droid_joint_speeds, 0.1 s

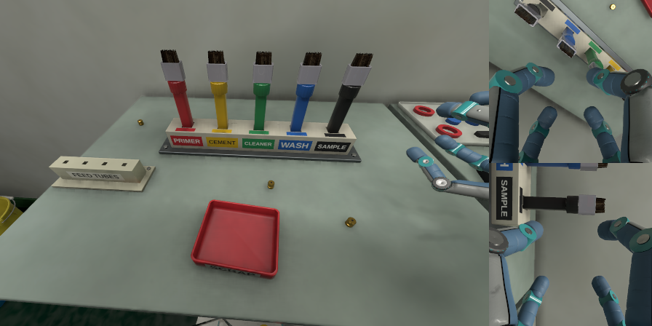R joints -15 37 -22 130 29 -12 42, 384 -186 142, 82 57 -7, 44 -54 72, 68, tips 0 -41 123, 41 0 123, 0 41 123, -41 0 123. L joints 112 22 -90 68 -64 84 -111, 479 -9 294, 0 1 -100, -100 -7 0, 43, tips 0 29 123, 28 0 123, 0 -28 123, -28 0 123. Torso joints 524. Base. Head 12 46. Camera 155 17 269, 68 15 -72, 22 -98 0

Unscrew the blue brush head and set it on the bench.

[0.00, 0.01, 0.00, 0.00, 0.01, 0.01, 0.00, 0.46, 0.000, 0.000, 0.000, 0.000, 0.000, 0.000, 0.000, 0.000, 0.000, 0.000, 0.000, 0.000, -0.12, -0.09, 0.04, -0.04, -0.13, -0.03, -0.64, 0.64, 0.000, 0.000, 0.000, 0.000, 0.000, 0.000, 0.000, 0.000, 0.000, 0.000, 0.000, 0.000, 0.000, 0.000, 0.000, 0.00, 0.00, 0.00]
